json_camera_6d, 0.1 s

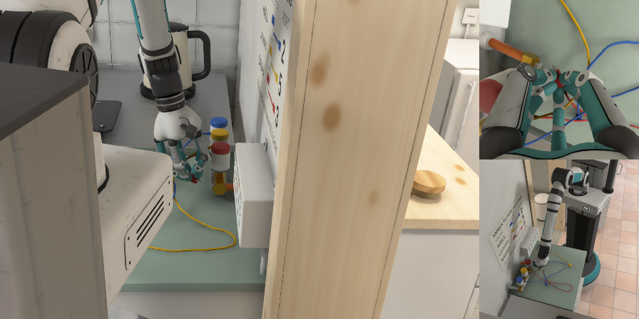R -108 28 1124, 20 91 37, -85 -2 52, 15, tips 0 -19 146, 12 -3 146, 10 11 146, -9 10 144, -11 -4 146. Base. Camera 625, 6 -88 -46
{"arm": {"position": [-0.108, 0.028, 1.124], "rotation": [-0.481, 0.421, -0.769, -0.853, -0.021, 0.522], "gripper": 0.015, "thumb": [0.000, -0.019, 0.146], "index": [0.012, -0.003, 0.146], "middle": [0.010, 0.011, 0.146], "ring": [-0.009, 0.010, 0.144], "little": [-0.011, -0.004, 0.146]}, "base": [0.000, 0.000, 0.000]}

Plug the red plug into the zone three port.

{"arm": {"position": [-0.104, 0.017, 1.100], "rotation": [-0.419, 0.433, -0.798, -0.872, 0.052, 0.487], "gripper": 0.026, "thumb": [0.000, 0.011, 0.124], "index": [-0.028, 0.009, 0.107], "middle": [-0.017, -0.022, 0.108], "ring": [0.014, -0.020, 0.111], "little": [0.027, 0.008, 0.107]}, "base": [0.000, 0.000, 0.000]}
